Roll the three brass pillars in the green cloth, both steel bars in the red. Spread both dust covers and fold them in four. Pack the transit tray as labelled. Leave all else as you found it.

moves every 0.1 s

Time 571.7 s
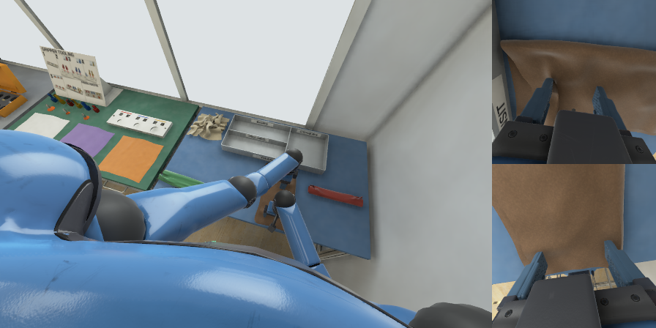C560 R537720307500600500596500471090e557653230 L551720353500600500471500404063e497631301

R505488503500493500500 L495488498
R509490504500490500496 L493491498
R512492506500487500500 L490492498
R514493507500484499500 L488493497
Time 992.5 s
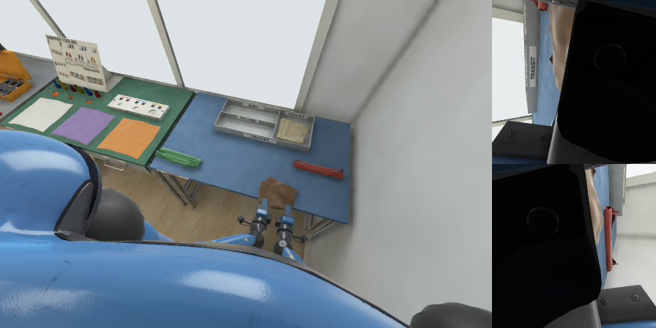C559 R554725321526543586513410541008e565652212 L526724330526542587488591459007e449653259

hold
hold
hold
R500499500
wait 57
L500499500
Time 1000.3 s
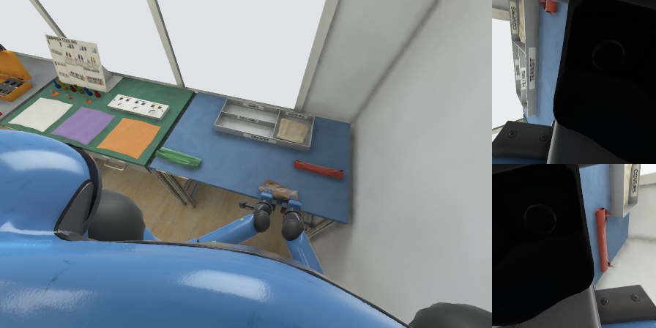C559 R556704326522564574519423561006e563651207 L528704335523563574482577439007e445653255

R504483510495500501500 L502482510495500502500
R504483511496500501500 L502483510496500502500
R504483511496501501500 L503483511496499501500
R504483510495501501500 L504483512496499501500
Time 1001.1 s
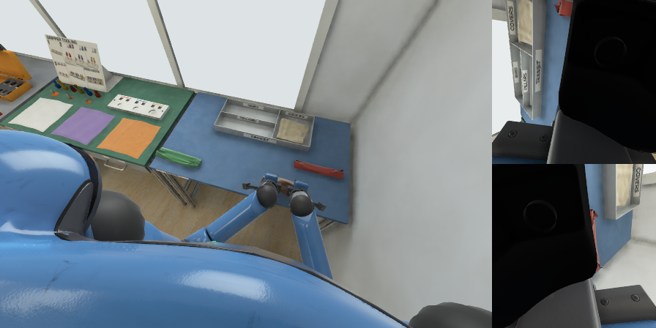C559 R559690336519574565521432571006e559653219 L531690344520573565479568430007e454653260

R504487513497500501500 L504487513497499501500
R504487513497501501500 L504487514497499501500
R505487513497501501500 L504487514497500501500
R504488512497500501500 L504488512497500501500
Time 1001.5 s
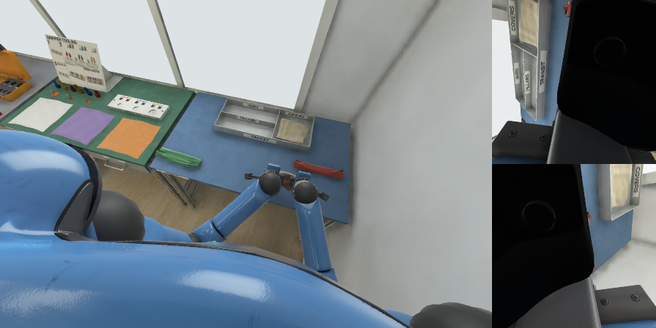C560 R560684342518577561523436574006e558653228 L533684350519577562478564427007e460653265

R504488512497500501500 L503488512497500501500
R504488511 L503489511498500501500
R503489510499500500500 L502489510
R503490509 L502490509
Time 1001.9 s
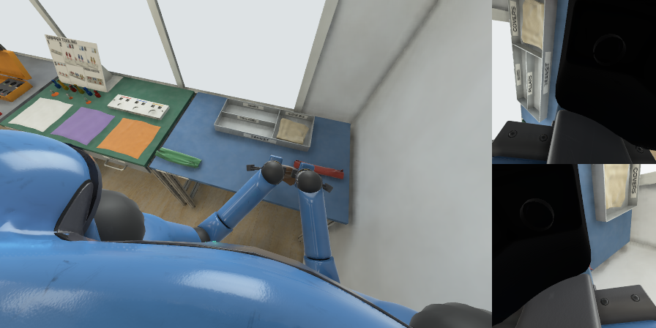C560 R562679347518579559523439575006e557653235 L534679355518579559477562425007e465652269

R503491508 L502490508
R502492506 L501493506
R502494504 L501494505
R502496503 L501495504
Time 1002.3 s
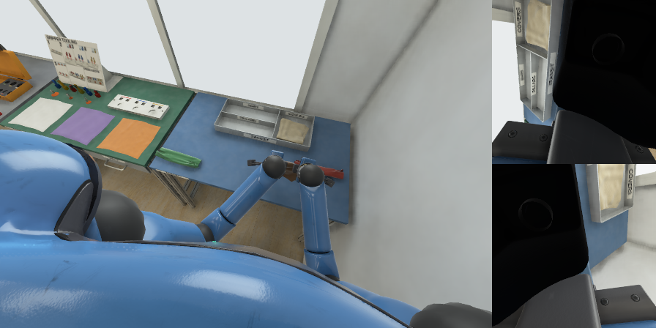C560 R563676350518579559523439576006e557653239 L535676358518579559477562425007e467652272

R501497502 L500497502
L500499501
hold
hold
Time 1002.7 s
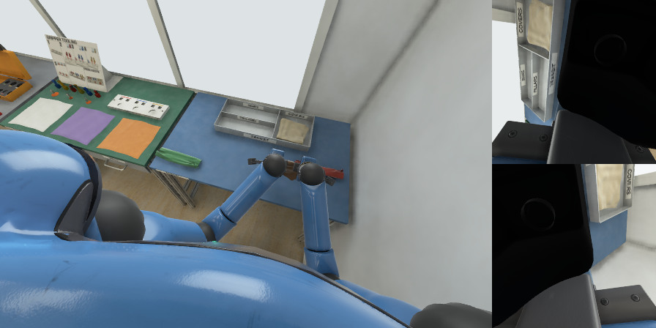C560 R563675350518579559523439576006e557653240 L535675359518579559477562425007e468652273

hold
hold
hold
hold
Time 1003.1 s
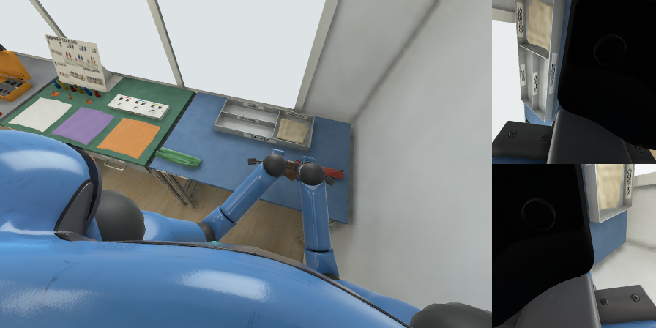C560 R563675350518579559523439576006e557653240 L535675359518579559477562425007e468652273

hold
hold
hold
hold
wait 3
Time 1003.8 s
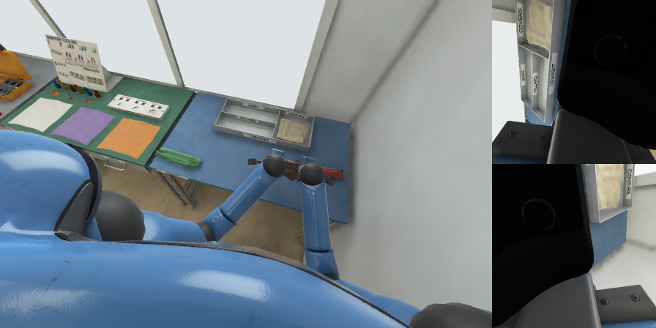C560 R563675350518579559523439576006e557653240 L535675359518579559477562425007e468652273

B502500500
B506500500
B512500500
R501501502499500500500 B517500500
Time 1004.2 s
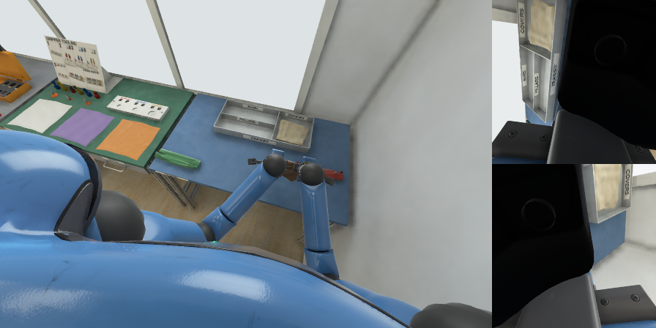C559 R563675351518579559523438575006e557653240 L535675359518578560478562425007e468652273

B522500500
B526500500
B529500500
B532500500
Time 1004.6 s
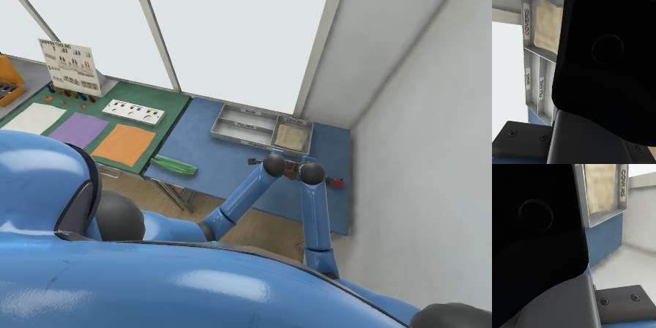C560 R563675351518579558523439576006e556653238 L535675359518579559477562425007e467652271

B535500501
B536500501
L500500501499500500500 B537500500
B537500500
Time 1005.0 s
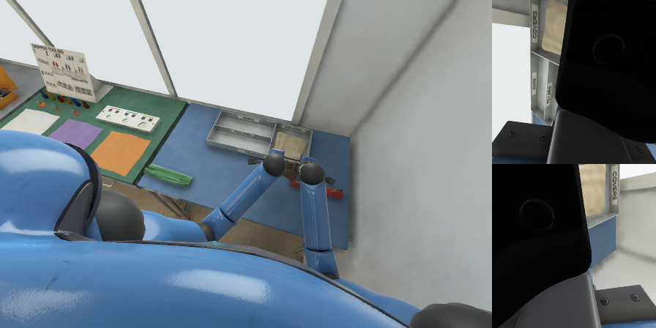C559 R563675351518579558523439576006e556653238 L535675359518579559478561424007e467652271

B536500500
B534500500
B531500500
B528500500
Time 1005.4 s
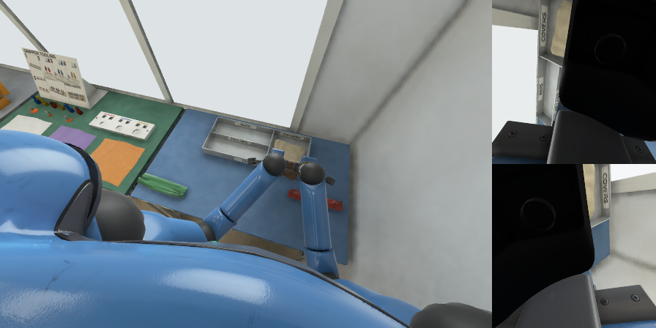C560 R563676350518579558523439576006e556653238 L535675359518579559477561424007e467652271

B524500500
B520500501
B516500501
B511500500
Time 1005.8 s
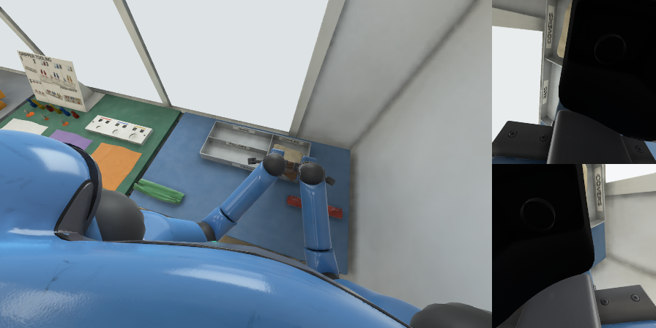C560 R563676350518579558523439576006e556653239 L535675359518579559477561424007e468652272

hold
hold
hold
hold
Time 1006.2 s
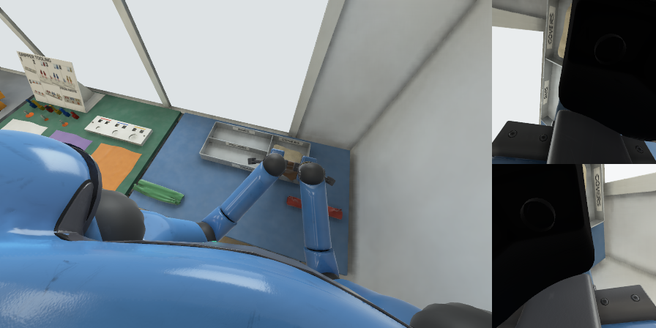C559 R563675351518579558523439576006e557653241 L535675359518579559478561424007e468652273

hold
hold
hold
hold
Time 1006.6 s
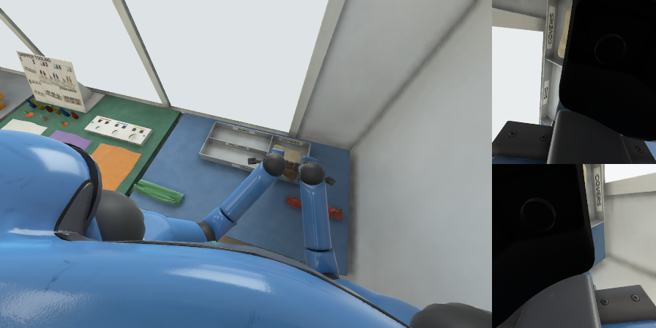C560 R563676350518579558523439576006e557653240 L535675359518579559477561424007e468652272

hold
hold
hold
hold
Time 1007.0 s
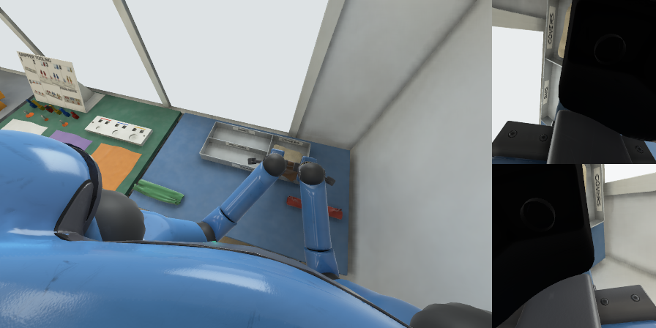C559 R563675351518579558523439576006e557653240 L535675359518579559478561424007e468652273

hold
hold
hold
R501499501 L501499501
